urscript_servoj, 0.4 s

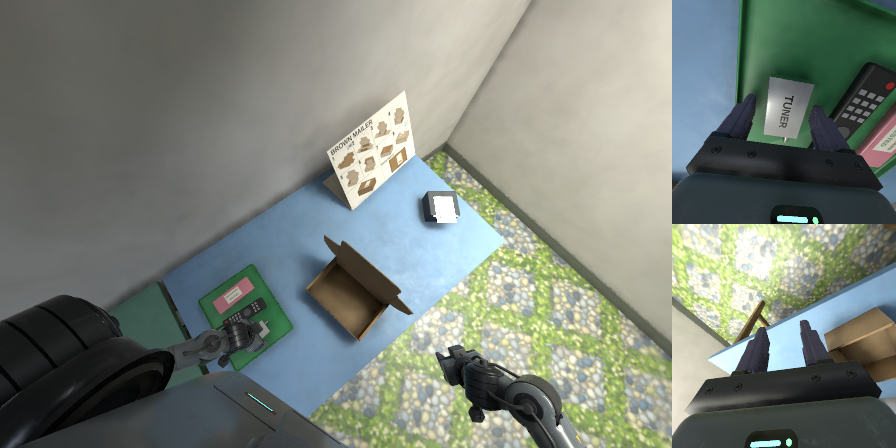R joints 5 61 -46 119 -56 -49 69, 292 -290 1009, 18 0 -98, -69 71 -13, 44. L joints -44 28 -25 95 -1 -45 19, 37 255 819, 0 0 -100, 32 95 0, 75. Torso joints 704. Base. Camera 209 28 1811, 32 18 -93, 49 -87 0
servoj([0.0839, 1.0578, -0.7946, 2.0725, -0.9796, -0.8619, 1.2107]) # right
rq_move(135) # right
servoj([-0.7601, 0.4928, -0.4437, 1.6607, -0.0228, -0.7810, 0.3394]) # left
rq_move(51) # left
set_torso([0.704])
set_base([0.000, 0.000, 0.0000])

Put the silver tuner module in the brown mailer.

servoj([-0.7597, 0.4929, -0.4433, 1.6616, -0.0238, -0.7819, 0.3398]) # left
rq_move(70) # left
set_base([0.000, 0.000, -0.0002])
